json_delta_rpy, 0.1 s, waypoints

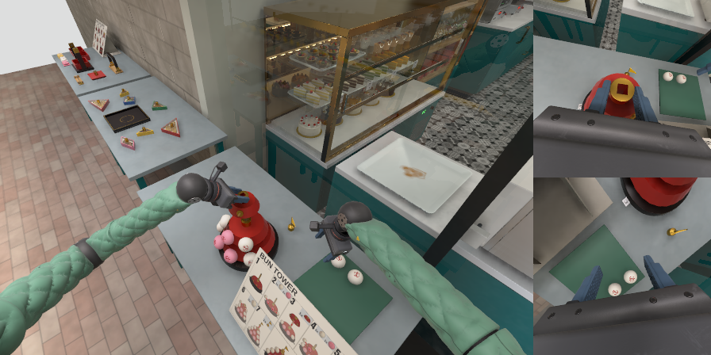R 807 -155 230, 0 29 -96, 70 68 21, 72. L 798 159 312, 70 -29 -65, -38 -92 0, 39. Base. Camera 313 -254 998, 61 39 -69, 53 -85 -1

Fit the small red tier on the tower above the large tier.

{"right": {"position": {"x": 0.4, "y": 0.9, "z": 0.0}, "rotation": {"roll": -0.1, "pitch": 0.0, "yaw": 0.0}}, "left": {"position": {"x": -0.1, "y": 0.3, "z": -11.8}, "rotation": {"roll": -0.1, "pitch": -0.1, "yaw": -0.6}, "grip": 0.00}, "base": {"forward": -0.1, "left": -0.1, "turn_left": 0.0}}
